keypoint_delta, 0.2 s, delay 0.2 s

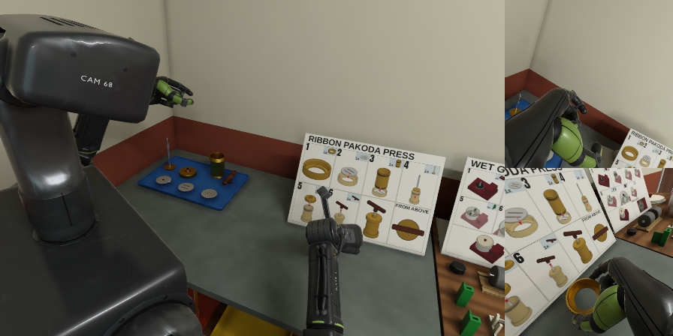R 277 603 677, -5 75 66, 100 0 8, 42, tips 15 8 125, 15 86 125, 6 45 63, -10 42 56, -22 41 51. L -151 265 822, 91 38 13, 14 0 -99, 34, tips 15 -13 116, 15 -80 114, 6 -43 74, -10 -40 66, -21 -39 59. Base. Camera 669, 3 50 87, 100 -5 0

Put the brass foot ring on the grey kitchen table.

R427494522478500481442500502t500516499i501484499m500500500r500500500l500500500 L523558528460570530434570533t499502498i500499499m500500500r500500499l500500500 B500500500
